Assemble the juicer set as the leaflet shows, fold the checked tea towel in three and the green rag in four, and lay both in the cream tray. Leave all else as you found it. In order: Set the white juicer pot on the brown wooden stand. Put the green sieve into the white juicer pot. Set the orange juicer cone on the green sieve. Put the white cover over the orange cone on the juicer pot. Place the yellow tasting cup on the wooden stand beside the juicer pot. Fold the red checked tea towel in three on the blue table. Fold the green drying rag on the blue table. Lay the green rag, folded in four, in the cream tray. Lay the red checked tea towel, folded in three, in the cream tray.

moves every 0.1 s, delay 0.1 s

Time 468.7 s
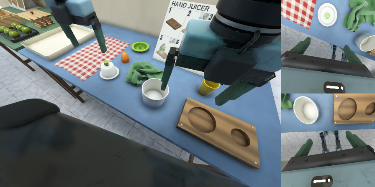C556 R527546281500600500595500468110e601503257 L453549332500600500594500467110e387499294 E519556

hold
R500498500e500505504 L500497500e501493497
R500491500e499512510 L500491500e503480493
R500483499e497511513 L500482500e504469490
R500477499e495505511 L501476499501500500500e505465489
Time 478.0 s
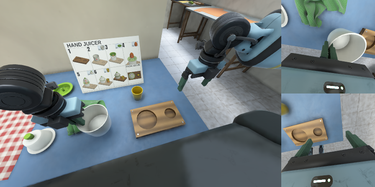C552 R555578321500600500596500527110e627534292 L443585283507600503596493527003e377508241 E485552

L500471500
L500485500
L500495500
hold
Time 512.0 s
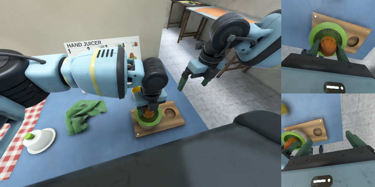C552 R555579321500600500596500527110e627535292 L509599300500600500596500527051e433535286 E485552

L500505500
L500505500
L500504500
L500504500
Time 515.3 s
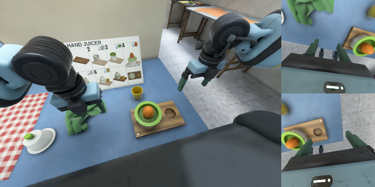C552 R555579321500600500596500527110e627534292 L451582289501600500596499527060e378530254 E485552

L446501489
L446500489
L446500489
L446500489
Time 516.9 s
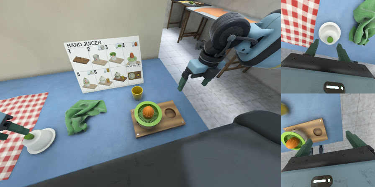C552 R555578321500600500596500527110e627534292 L382597274500600500596500527060e360541200 E485552

hold
hold
L501513501
L502526501
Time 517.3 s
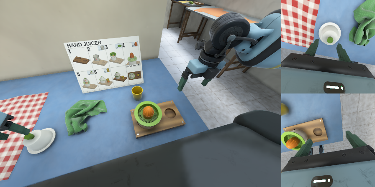C552 R555579321500600500596500527110e627535292 L382599274500600500596500527060e359541201 E485552

L502529502
L503524502
L502514500
hold
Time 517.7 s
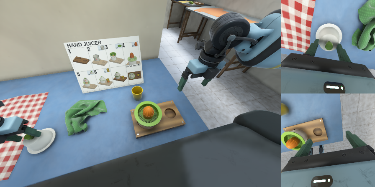C552 R555579321500600500596500527110e627535292 L383609275500600500596500527060e360543202 E485552

hold
hold
L500500501500500499460
L500500501499500500460
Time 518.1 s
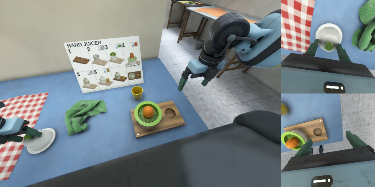C552 R555579321500600500596500527110e627535292 L383609275500600500596500527051e359543202 E485552

L500500500499500500460
L500500500500500500463
hold
hold
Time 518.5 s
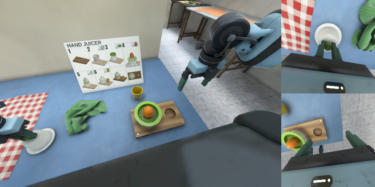C552 R555579321500600500596500527110e627535292 L383609275500600499596500527022e359543202 E485552

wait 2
L500486500
L500470500
L500456500
L500449500
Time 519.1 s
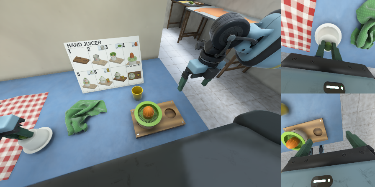C552 R555579321500600500596500527110e627535292 L383601275500600500596500527022e360541201 E485552

L501446500
L503446500
Re500500501 L512449502e501485512
L523456505
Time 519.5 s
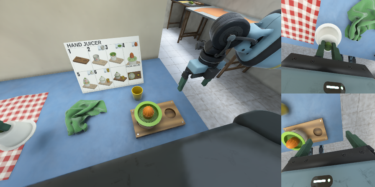C552 R555579321500600500596500527110e627535292 L384577275500600500596500527022e360536204 E485552

L537470508
L548485510
L552494511
L553499511e509487536
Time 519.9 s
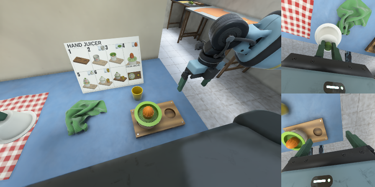C552 R555579321500600500596500527110e627535292 L401566279499600499596501527022e362531219 E485552

L554500511
L554499511
L554500511501500499500
L554501511e523488542
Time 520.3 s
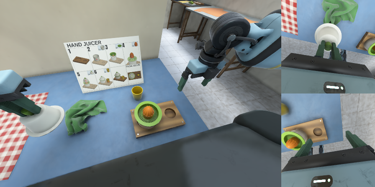C552 R555578321500600500596500527110e627535292 L425565283499600499596501527022e369525237 E485552

L554500511e527486542
L554499511e533487543
L554500511e535490541
L554500511e538490538
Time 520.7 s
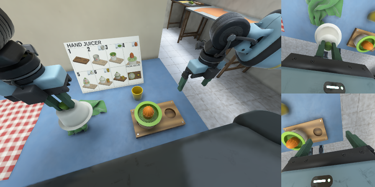C552 R555579321500600500596500527110e627535292 L449566288500600500596501527022e382520256 E485552

L554500511e541490535
L553500511e543492532
L553500511e545494529
L554500510e548495526
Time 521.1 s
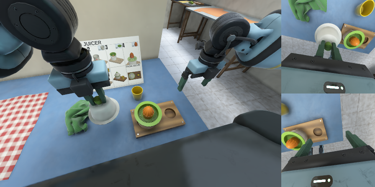C552 R555579321500600500596500527110e627535292 L472566293500600500596500527022e402516271 E485552

L554499510500500499500e548496522
L553499511e549496518
L552500511e550498515
L549502510e548499511
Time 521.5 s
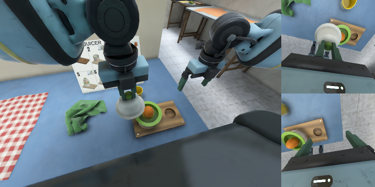C552 R555579321500600500596500527110e627535292 L496566298500600499596500527022e424514280 E485552

L533509506
L514515503
L503512502
hold
